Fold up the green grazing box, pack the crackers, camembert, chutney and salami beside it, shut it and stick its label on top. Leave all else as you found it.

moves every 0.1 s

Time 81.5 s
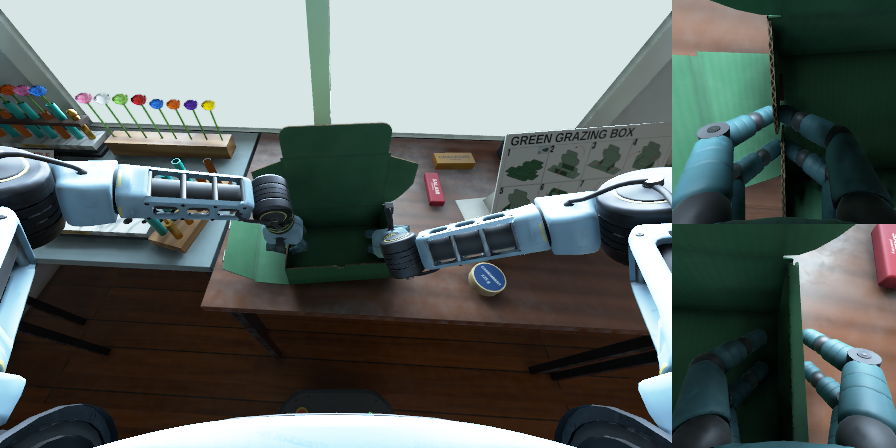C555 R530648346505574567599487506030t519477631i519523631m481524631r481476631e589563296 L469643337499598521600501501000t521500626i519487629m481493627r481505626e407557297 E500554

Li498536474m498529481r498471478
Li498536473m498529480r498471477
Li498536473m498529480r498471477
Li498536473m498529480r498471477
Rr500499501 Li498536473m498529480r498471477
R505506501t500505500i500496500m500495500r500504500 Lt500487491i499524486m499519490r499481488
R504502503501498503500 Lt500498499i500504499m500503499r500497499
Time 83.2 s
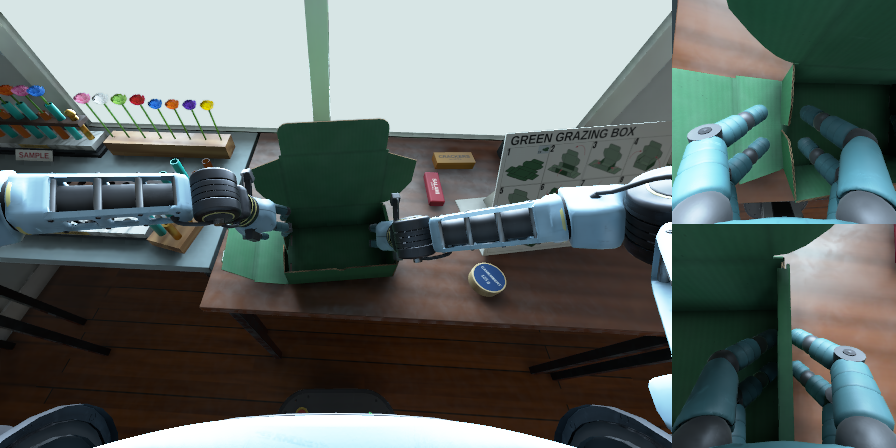C555 R529646346496582557600500508007t519489631i519512632m481513632r481489631e592560293 L459625338521589540597475506029t518523631i519477631m481477631r481523631e388552283 E500554

Rr500504500 L436471488500500464500
Rt500504499i500493497m500494498r500505498 L432483484499501467500
Rt500516493i500474488m500475488r500522488 L430493482500501472500
Rt500525485i500461474m500461474r500535474 L431503479501500478500
R501501500t500529481i500458467m500458467r500540467 L435514478501499483500
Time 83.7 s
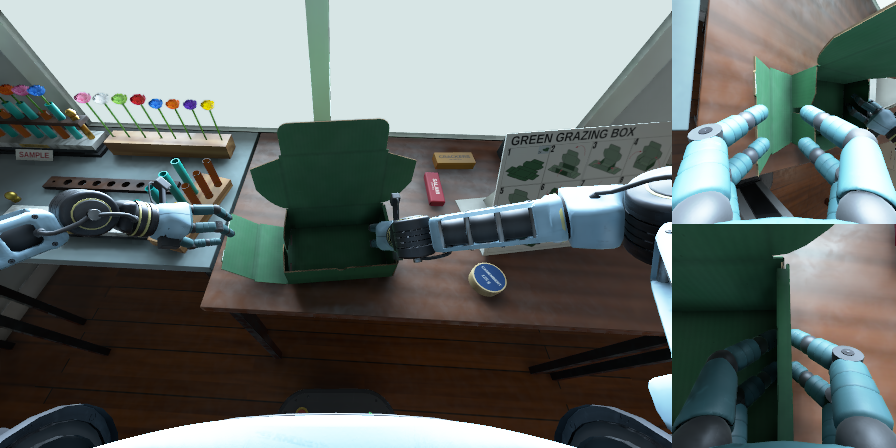C555 R529646346496582557600500507003t519491630i519510631m481510631r481491630e593560294 L433621331556573538578438505029t518523631i519477631m481477631r481523631e371555247 E500554

R501502499t500528481r500540467 L446529479501499487500
R501502499 L461542483501500491500
Rt500527482 L481549490501500495500
L497547496501500497500
L506540499
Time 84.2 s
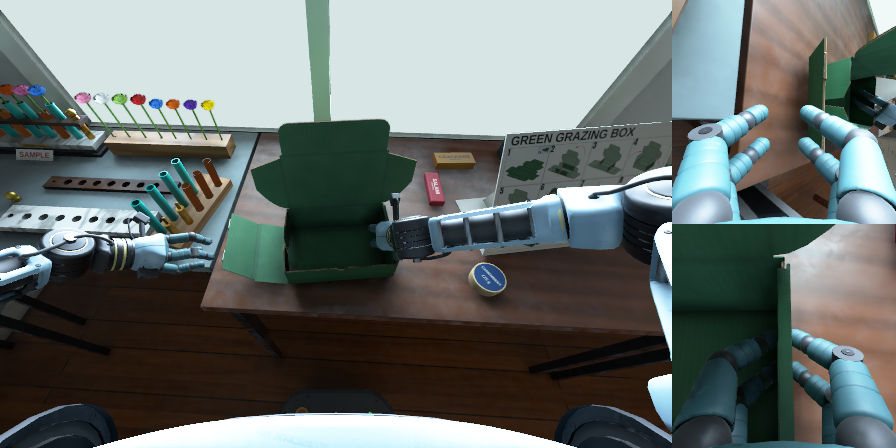C555 R529647347496582557600500507002t519491630i519510631m481510631r481492630e593560294 L421638326564566539570429505029t518523631i519477631m481477631r481523631e371557243 E500554

L507530499
L505518499
hold
hold
hold
hold
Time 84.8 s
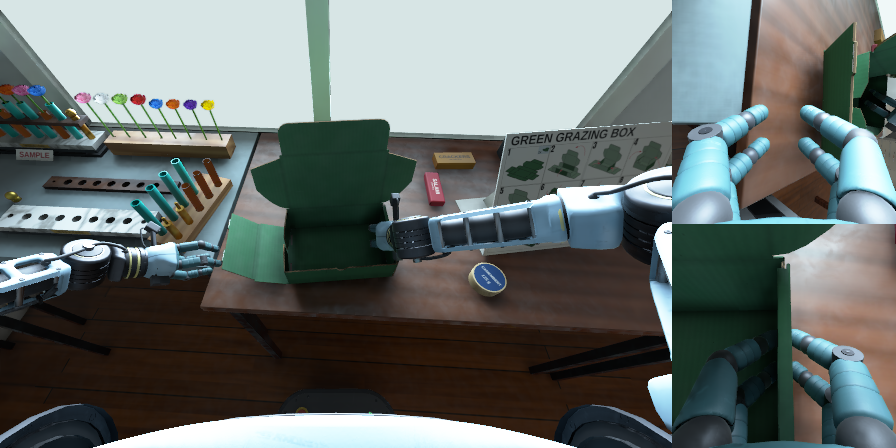C555 R529647347496582557600500507002t519491630i519510631m481510631r481492630e592560294 L422644326564566539570429505029t518523631i519477631m481477631r481523631e371559248 E500554

hold
hold
L502499500
L503498500
hold
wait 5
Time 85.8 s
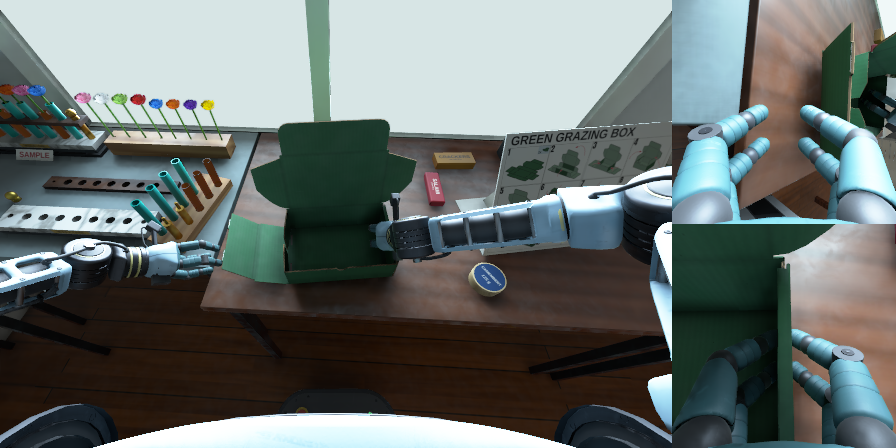C555 R529647347496582557600500507002t519491630i519510631m481510631r481492630e592560294 L423644326564566539570429505029t518523631i519477631m481477631r481523631e371558248 E500554

Le501503498
Re497498502
Le501506497
hold
Le501505497
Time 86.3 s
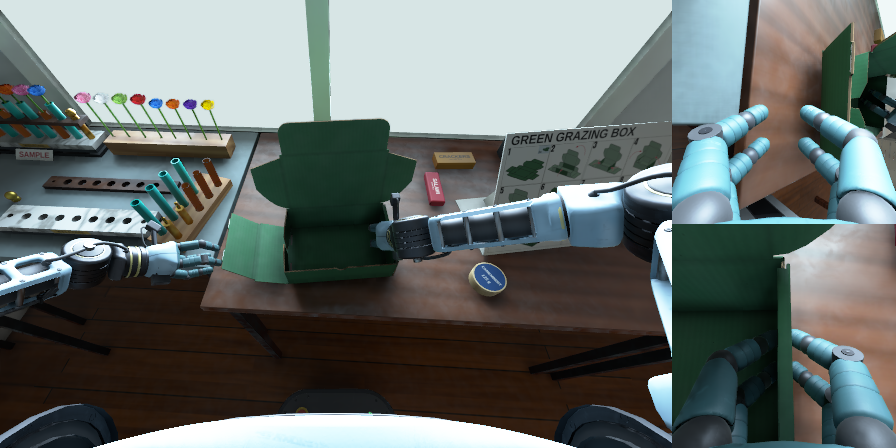C555 R529646347496582558600500507002t519491630i519510631m481510631r481492630e592559294 L423644326564566539570429505029t518523631i519477631m481477631r481523631e371559247 E500554

Le501506496
Le501508494
hold
Le501509495
hold
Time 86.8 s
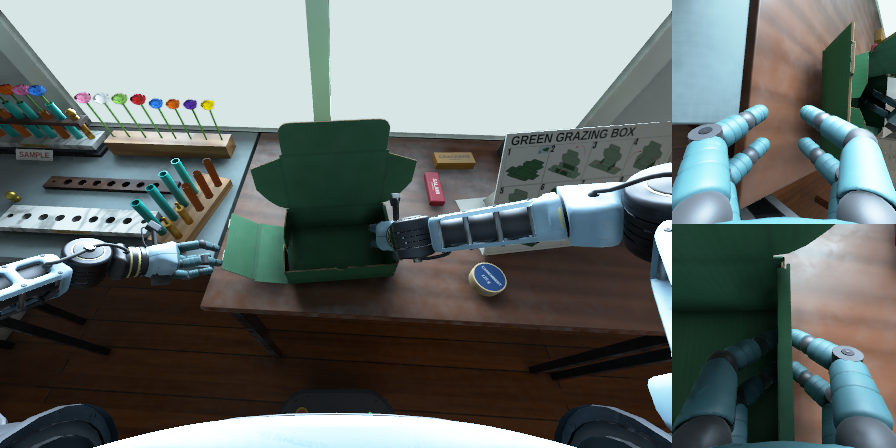C555 R529646347496582557600500507002t519491630i519510631m481510631r481492630e592559294 L423644326564566539570429505029t518523631i519477631m481477631r481523631e371562245 E500554

L504499499500500499500e501511494
L516497500501499496500e502513496
L530494501501499492500
L539486504501499487500
L543480507501499485500
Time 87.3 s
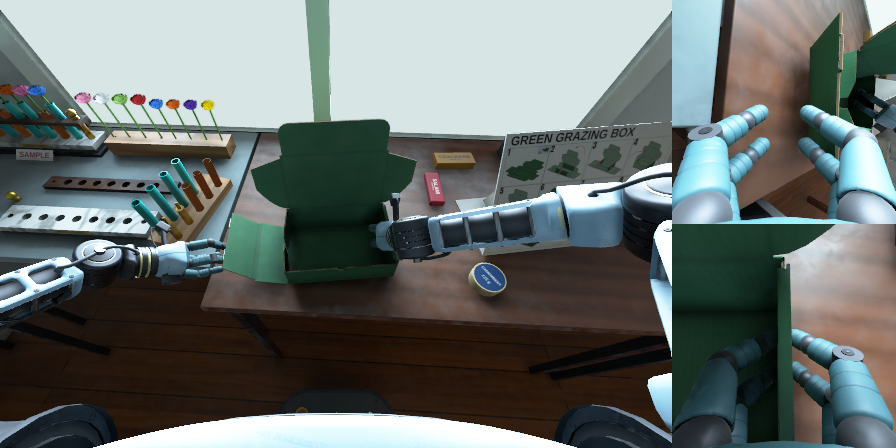C555 R529647347496582557600500507002t519491630i519510631m481510631r481492630e592559294 L431642327569561540565424505029t518523631i519477631m481477631r481523631e372567244 E500554

L544478511501500486500
L546478515501501488500
L547480522499504491500
L549483527497507493500
Ri500459466r500539468 L547489528495509495500
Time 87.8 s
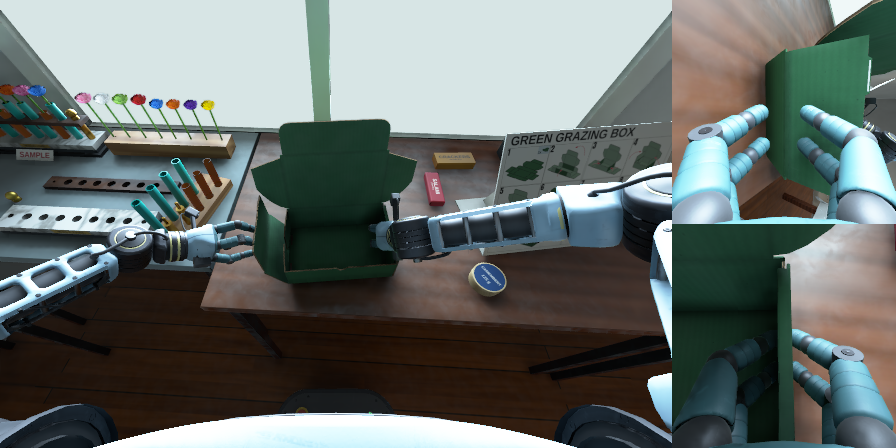C555 R529647347496582558600500507002t519491630i519510631m481510631r481492630e592559294 L450634334579549537551414503029t518523631i519477631m481477631r481522631e376577250 E500554

L544495525495509498500
L536500517495508502500r500502501
L530503509496506506500
L523505503496504513500
L518507501498500521500r500502500
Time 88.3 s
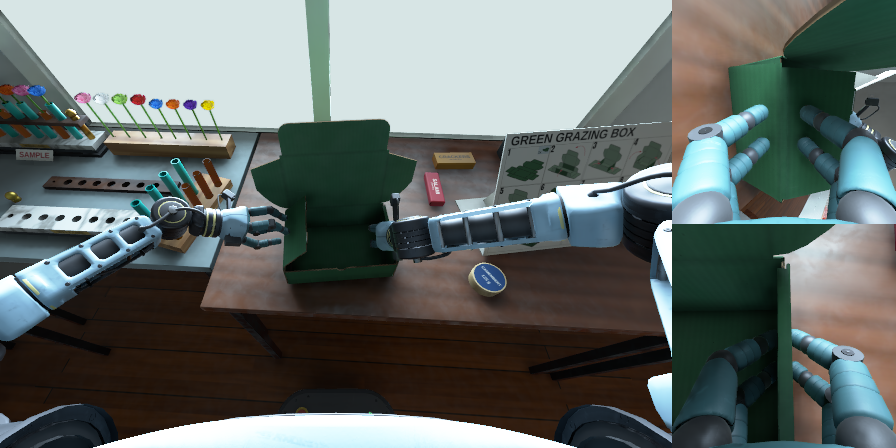C555 R529647346496582557600500507002t519491630i519510630m481510631r481492630e592559294 L464634341581554524554416504029t518523631i519477631m481477631r481522631e384584263 E500554

L514509499503494530500
L512510497509489536500
L511512497513488538500
L510512499514489535500
L506508501511492524500m500500501r500498500
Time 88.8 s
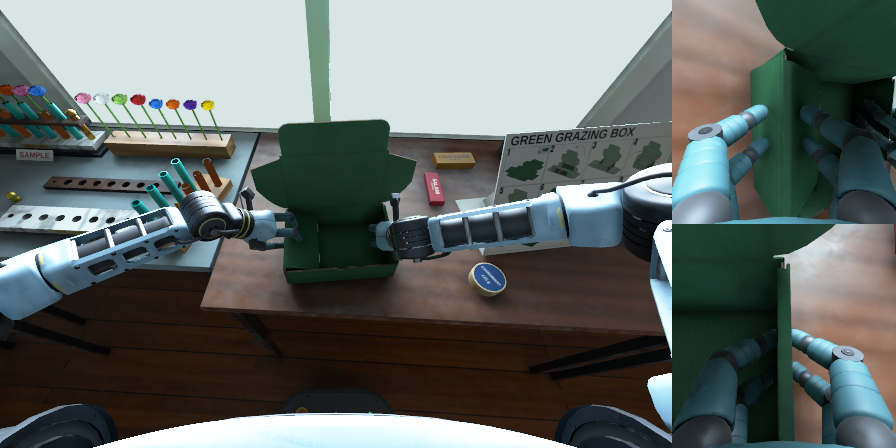C555 R529647347496582558600500507002t519491630i519510630m481510631r481492630e592559294 L468639340545581538586449506029t518523631i519477631m481477631r481527631e386579271 E500554

Lr500496500
Lr500495500
Lr500494500
Lm500503500r500493500
hold
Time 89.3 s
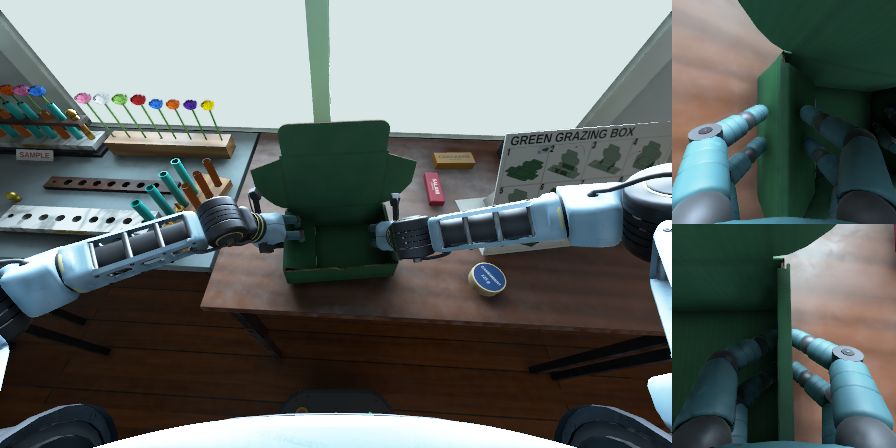C555 R529647347496582558600500507002t519491630i519510630m481510631r481492630e592559294 L468639341535583544591458507029t518523631i519477631m481475632r481527632e388581273 E500554

Lr500492499
Lm500504499
Lr500492499
Lr500492498
Lm500505499r500491498
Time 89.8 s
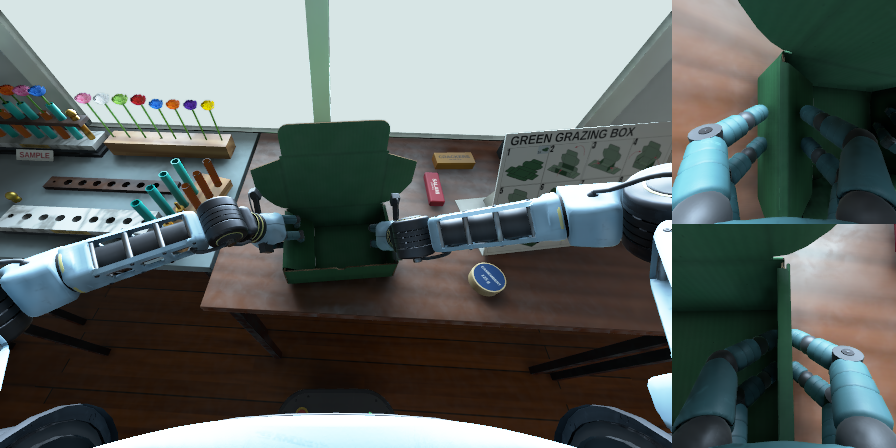C555 R529647347496582558600500507002t519491630i519510630m481510631r481492630e592559294 L468639341535583544591459507029t518523631i519477631m481475632r481525632e388581273 E500554

hold
hold
L501503499500499502500m500506499r500491498
L502509499503498511500
L503515498505497521500m500506498
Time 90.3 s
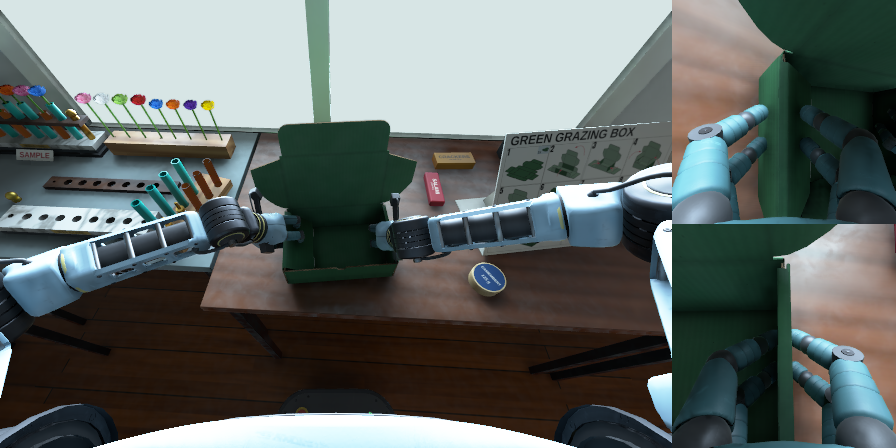C555 R529647347496582558600500507002t519491630i519510630m481510631r481492630e592559294 L469640341531584545592462507029t518523631i519477631m481476631r481523631e389581274 E500554

L502518499508497528500m500506498
L501518499510497529500
L500516499512498523500m500504499r500495499
L502514498514498517500m500503500r500496499e519506513
L503512498515499511500r500497500e516479527
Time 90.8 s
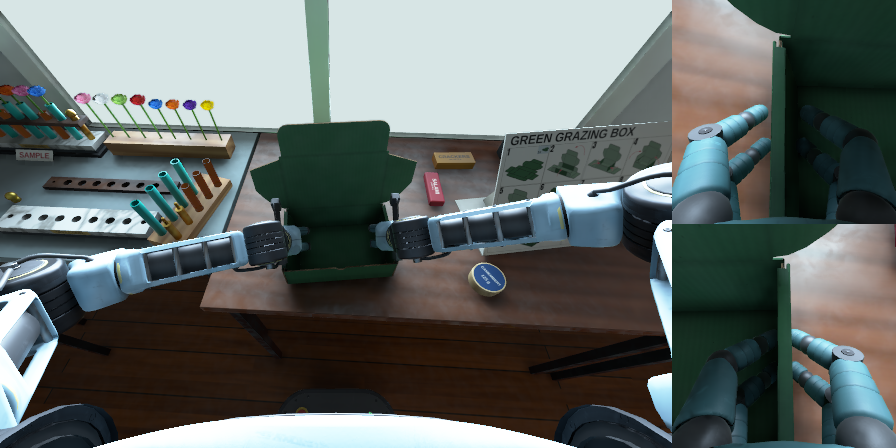C555 R529647346496582557600500507002t519491630i519510630m481510631r481491630e591559294 L468647341501582557600494508029t518523631i519477631m481480630r481520630e399587280 E500554

L503509497513500507500m500500501r500498500e518458538
L498507499511500504500r500499500e518450538
L495505500m500501500e515463526
Lr500500499e509481513
Lr500501500
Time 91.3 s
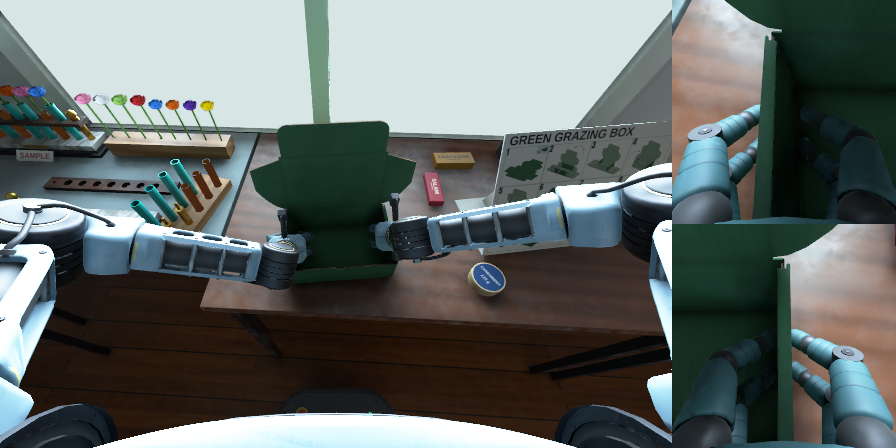C555 R528647347496582557600500507002t519491630i519510630m481510631r481491630e591560294 L469648341495574567600500508029t518523631i519477631m481478631r481521631e405572293 E500554

hold
Lm500499500
Lt500499500i500502500m500501500
L497502500500501499500t500495500i500506500m500505500r500501500
L496500501496501499500t500495500
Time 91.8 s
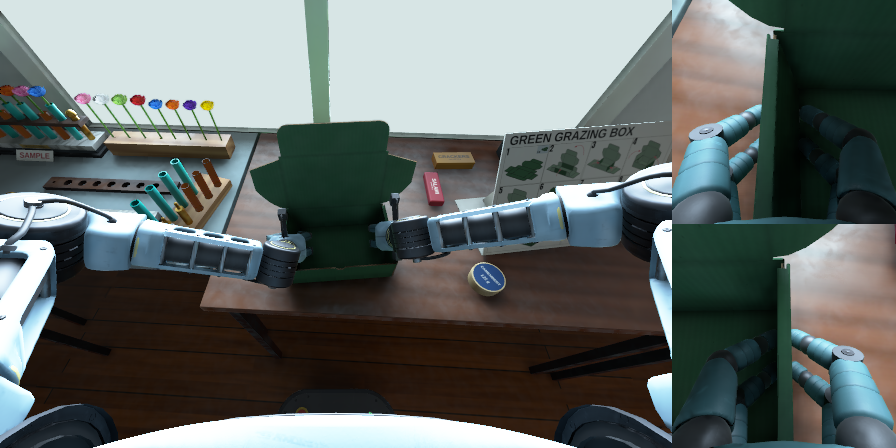C555 R529647347496582557600500507002t519491630i519510630m481510631r481491630e591559295 L468648341494575566600500509026t518521631i519479631m481479631r481523631e405571293 E500554

L496498501492501499500t500495500i500506500m500502500
L496496501488501498500t500495500i500500499m500499500
L497496501487501498500t500498499i500502499m500503499r500497499
L498497500489501498500t500486494i500521491m500522491r500477492
L498498500492501498500t500474487i500536479m500537479r500462481
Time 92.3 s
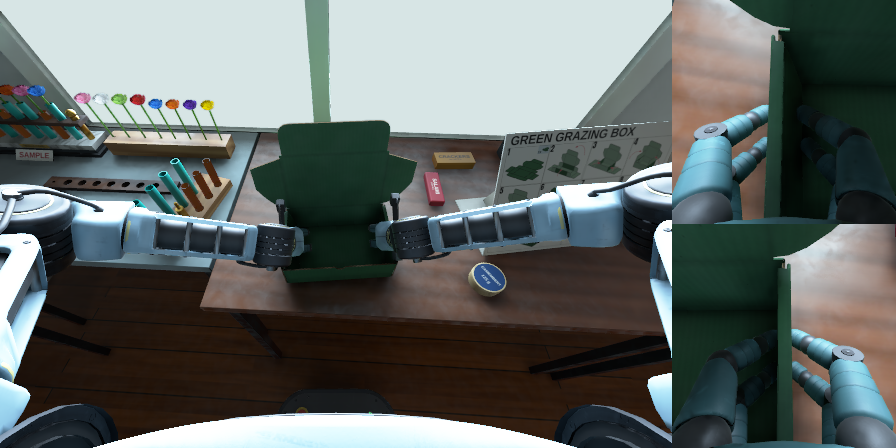C555 R529647346496582557600500507002t519491630i519510630m481510630r481491630e591559294 L468647342495583555600500508017t518518631i519484630m481484630r481524631e404567293 E500554

Rt500527483m500460467r500539469 Lt500469482i500542471m500541471r500455472
L499499499498500499500i500539472r500459474
Lt500476486i500534475m500535474r500469479
hold
hold
L502499500501501502500t500483491i500526484m500526483r500477486
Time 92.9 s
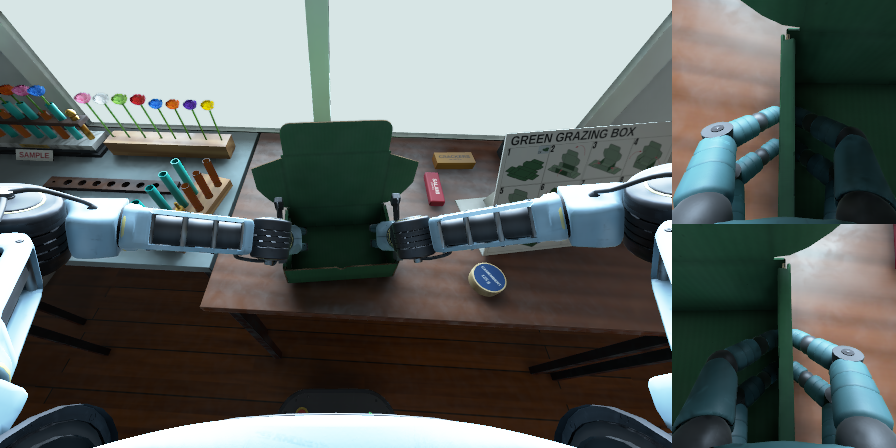C555 R529647346496582557600500507002t519491630i519510630m481510631r481491630e592559294 L467647342496585552600500508002t518510628i519492628m481491628r481510627e403567293 E500554

L502498501504501504500t500495498i500508497m500508497r500493497
L502497501507501506500t500501500i500499500m500499500r500501500
L501496499509501508500t500503500i500497500m500497500r500503500
L501496498510501508500t500506500i500494500m500494500r500505500
L500497498511501507500t500510502i500490501m500489501r500511502
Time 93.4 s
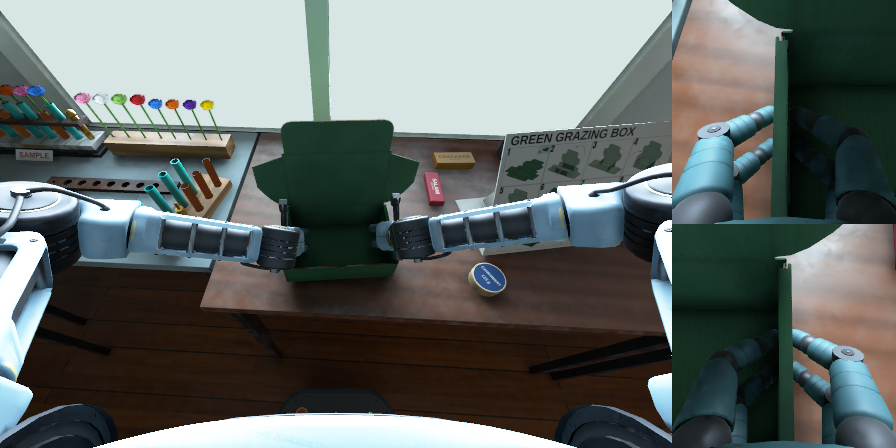C555 R529647346496582557600500507002t519491630i519510630m481510630r481491630e592559294 L467646342489579560599508507011t518514628i519487629m481487629r481514628e406567294 E500554

L500502498510501505500t500509502i500488502m500489502r500511503
L500508498508501503500t500506502i500491502r500507503
L500510498506501502500t500503501i500496501
L500510498t500502501r500501501
L499510498
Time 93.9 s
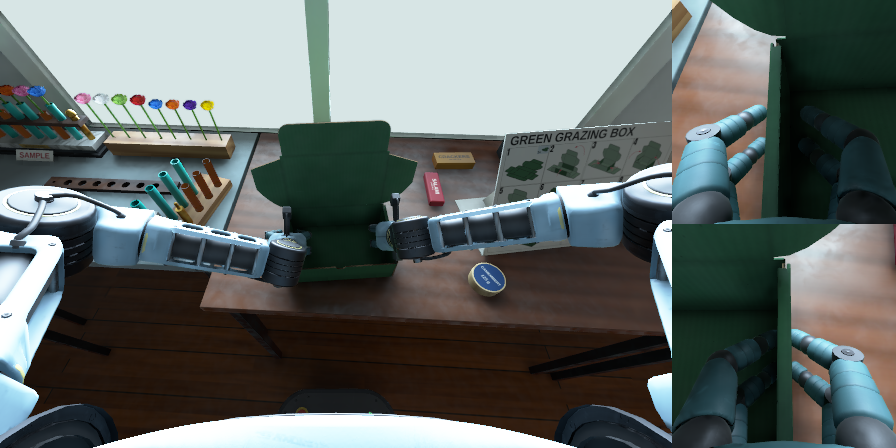C555 R529647346496582558600500507002t519491630i519510630m481510630r481491630e591559294 L467647342487573568599512507030t518523631i519476631m481477631r481523631e409570295 E500554

L498510499
L496508500503501500500
Lr500501500
Lm500499500
L496507500r500502501
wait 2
Rt500515493i500476486m500476487r500522488 L496500500499501496500t500504500i500495500m500496500r500507501
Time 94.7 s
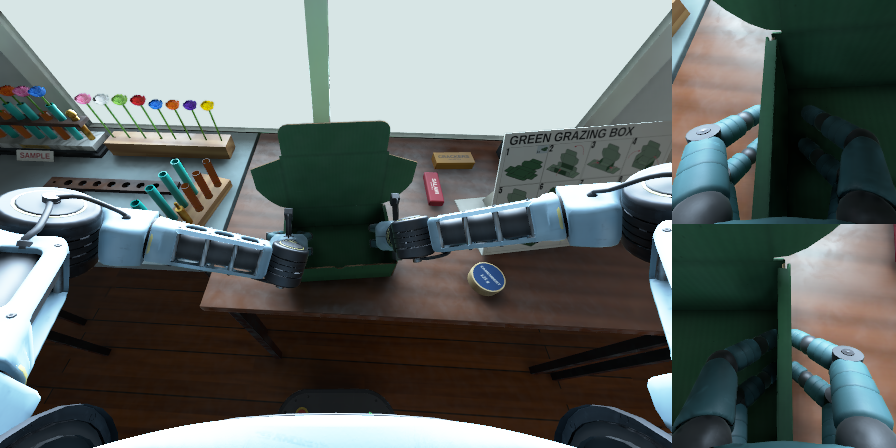C555 R529647347496582558600500507002t519491630i519510630m481510630r481491630e591560295 L468648342486573567599512508031t518524631i519476631m481476631r481523630e409571296 E500554

Rt500499500i500499500m500499500r500499500 L496492500496500494500r500509501
Rt500498500i500502500m500502500r500498500 L496480497496500494500i500496500r500509501
Rt500496500i500504500m500504500r500497500 L497466493497501495500r500504500
Rt500490500i500511500m500511500r500490500 L499452486493501495500r500499500
R500498499t500482501i500518500m500519500r500481500 L499444481487501494500e478465492
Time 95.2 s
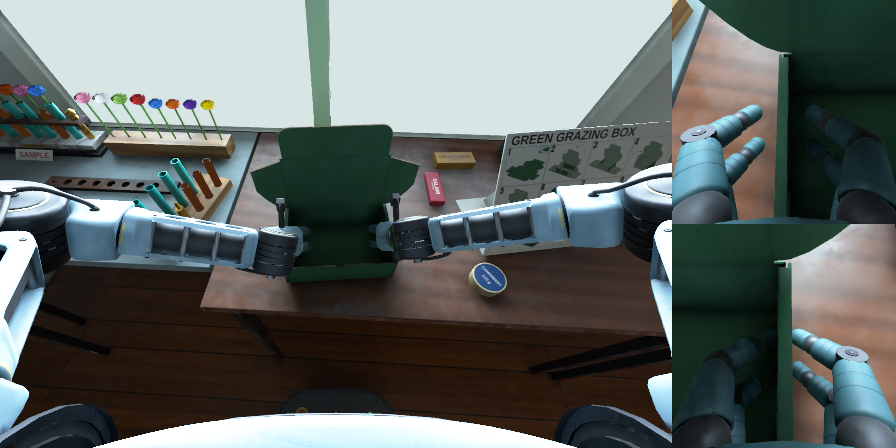C555 R529647346496582557600500507010t519487630i519513631m481513631r481488631e592559294 L467641340490577563600506508039t518528631i519472631m481472631r481531631e403565293 E500554

R500487496t500486501i500514500m500514500r500485500 L497444478477501492500
R500474492i500508500m500508500r500491500 L496450477470501490500
R502459488496500500500t500498500 L497460479469501489500r500499500
R503449485491500501500 L498469483473501489500
R506445482481499502500 L499478488480500492500
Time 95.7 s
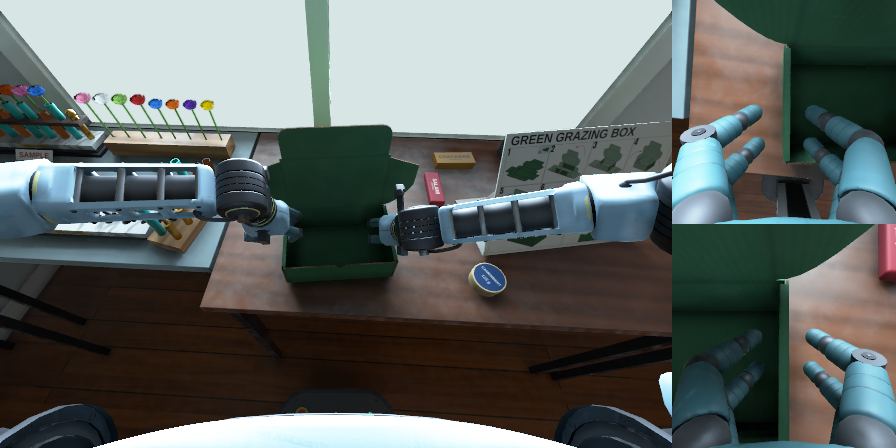C555 R530636343496584554600500507040t519472631i519528631m481528631r481472631e596553292 L466620331503595531600495506040t518528631i519472631m481472631r481529631e394553288 E500554

R507447479474499503500 L500485492486500494500
R507456480472499504500 L500491495492500497500
R505465483475499504500
R503476488481499503500
R502484492486499502500e499491499
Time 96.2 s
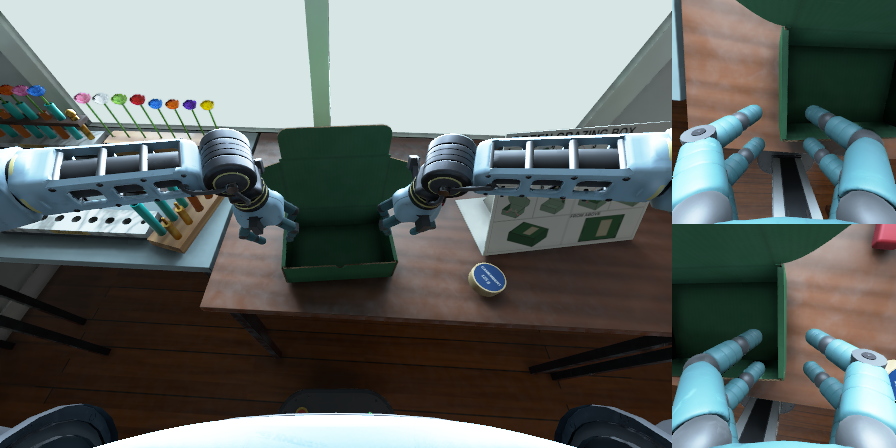C555 R532619335491597524599507507040t519472631i519528631m481528631r481472631e601543287 L466617329508598519599491507040t518528631i519472631m481472631r481528631e393552287 E500554

R502491495
hold
R500498498
hold
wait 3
R501500498 L499501498
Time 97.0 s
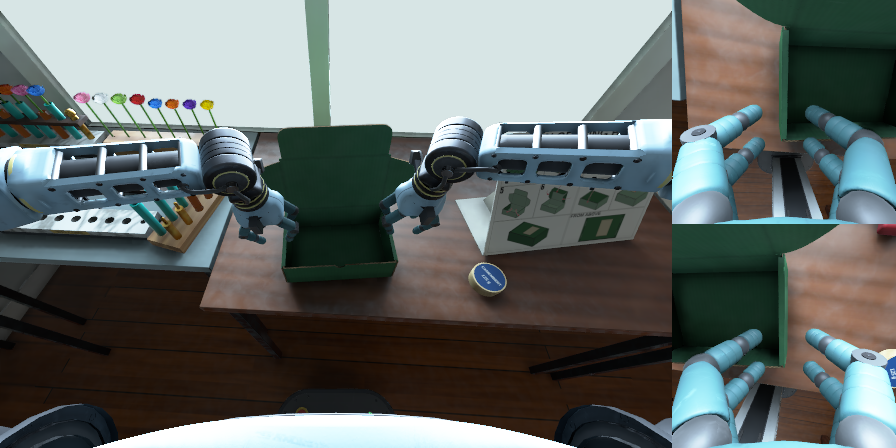C555 R533616334490598517599509507040t519472631i519528631m481528631r481472631e601541286 L466616329508598519599491507040t518528631i519472631m481472631r481528631e393551286 E500554

hold
hold
hold
R512503495500500499500t500494500i500506500m500506500r500494500 L487499499500500499500
R526507491499500499500t500482500i500518500m500518500r500482500 L472499499500500498500
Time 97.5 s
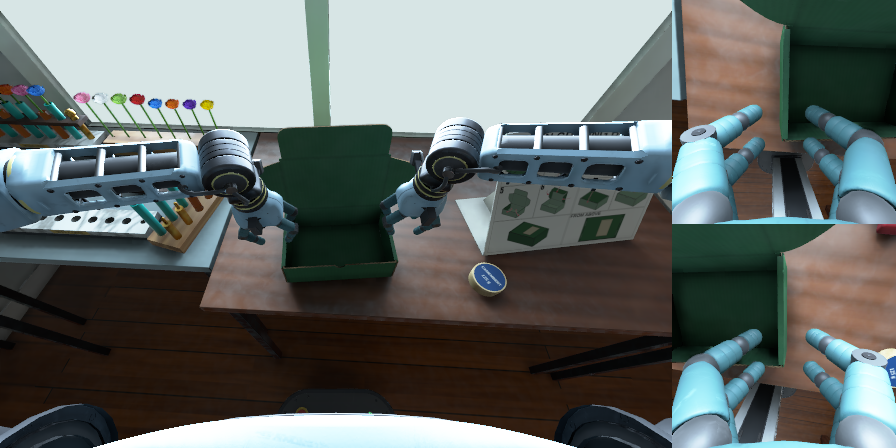C555 R533616334490598517599509507040t519472631i519528631m481528631r481472631e601541286 L465617328508598519599491507040t518528631i519472631m481472631r481528631e392552286 E500554

R542512486499500498500t500481500i500519500m500519500r500481500 L454499498500500497500
R553515482499500497500 L443499498500501497500
R559517480498500497500 L444499498500501497500
R562518479498500497500 L452500498
R563518480498501497500 L469500499499500499500
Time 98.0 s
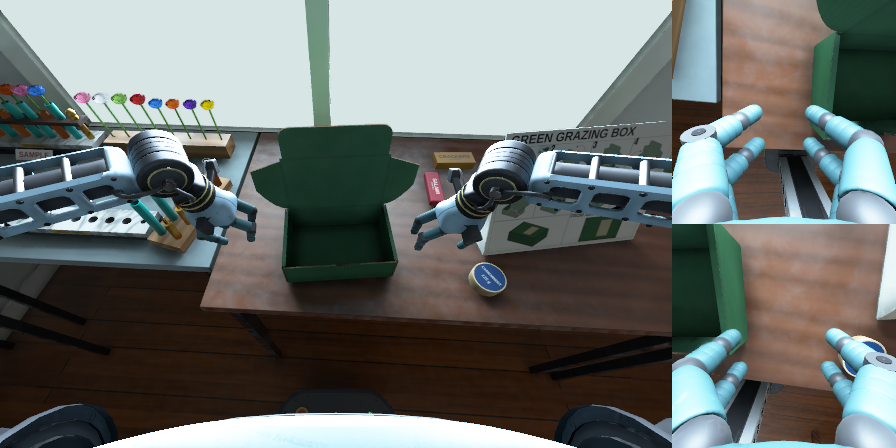C555 R555623327493599515600506507079t519452631i519547631m481547631r481453631e615546272 L444617328513597519599486506040t518528631i519472631m481472631r481528631e379553270 E500554

R563518480498501496500
R563518480
R562518480498500496500
R555516482
R545513484499500497500
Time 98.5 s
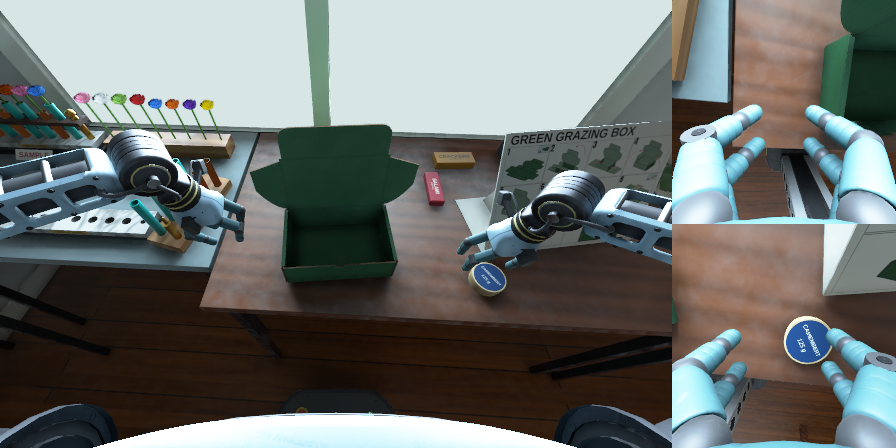C555 R580630320497599513600502506079t519452631i519548631m481547631r481452631e623552252 L440617328513598518599486506040t518528631i519472631m481472631r481528631e377553267 E500554

R528508490
R514503495
hold
hold
hold
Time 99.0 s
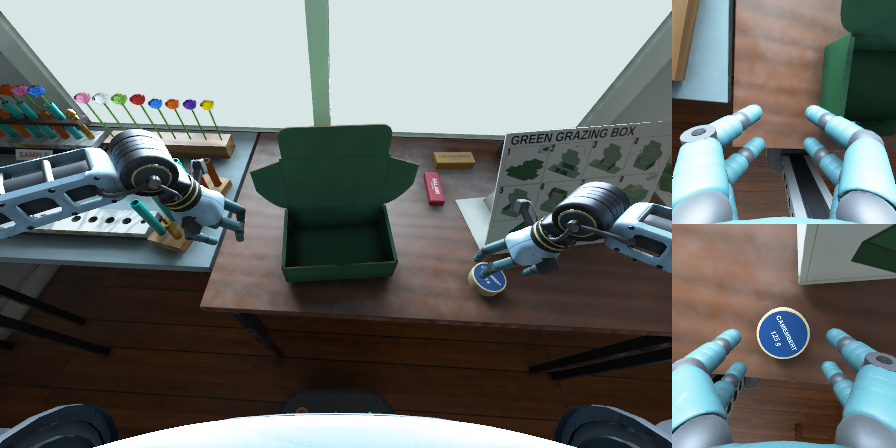C555 R588633317499599512600500506079t519452631i519548631m481547631r481452631e624554247 L440617328513598518599486506040t518528631i519472631m481472631r481528631e377553267 E500554

hold
R499511499
R499524499
R499538500
R499543500
R499538499500500500500
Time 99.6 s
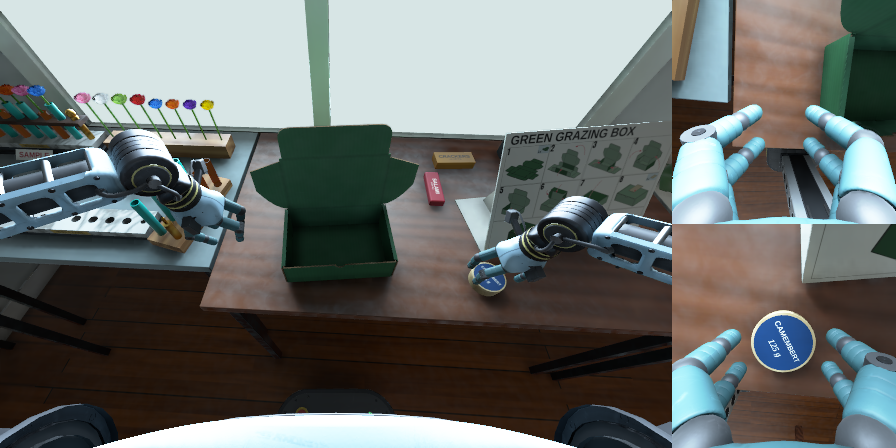C555 R588643318499599512600500506079t519452631i519548631m481547631r481452631e623554252 L440617328513598518599486506040t518528631i519472631m481472631r481528631e377553267 E500554

R500528498
R500516498
hold
hold
hold
